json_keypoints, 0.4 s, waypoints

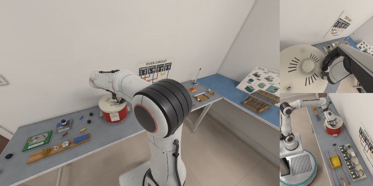R 590 52 175, -2 -1 -100, 48 -88 0, 33, tips 21 40 176, 34 93 178, 9 94 178, -14 58 86, -31 56 78. Camera 21 124 682, 73 -30 -61, -38 -92 0
{"arm": {"points": [592.3, 53.2, 295.5, 577.2, 75.5, 175.6, 602.2, 29.3, 175.4], "thumb": [21.0, 39.8, 176.2], "index": [33.6, 92.9, 178.0], "middle": [9.0, 94.5, 177.9], "ring": [-14.3, 58.4, 86.1], "little": [-30.6, 56.0, 77.9]}}

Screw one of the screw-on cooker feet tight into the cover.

{"arm": {"points": [590.8, 52.2, 296.7, 565.5, 63.8, 177.1, 612.5, 40.6, 176.4], "thumb": [21.2, 39.5, 176.3], "index": [33.6, 92.8, 178.0], "middle": [9.0, 93.7, 177.9], "ring": [-14.2, 57.8, 90.1], "little": [-30.0, 55.2, 83.5]}}
